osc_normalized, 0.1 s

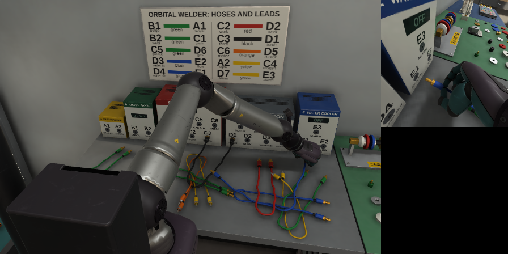R 642 -416 27, 44 1 -90, 0 -100 -1, 0, tips 18 36 106, 19 54 108, 7 45 63, -10 43 56, -22 42 51. Base. Camera -348 -221 761, 83 20 -53, 21 -98 -5

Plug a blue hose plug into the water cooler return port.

[0.000, 0.000, 0.000, 0.000, 0.000, 0.000, 1.00, 0.000, 0.000, 0.000, 0.000, 0.000, 0.000, 0.000, 0.000, 0.000, 0.000, 0.000, 0.000, 0.000, 0.000, 0.000, 0.000, 0.000, 0.000]
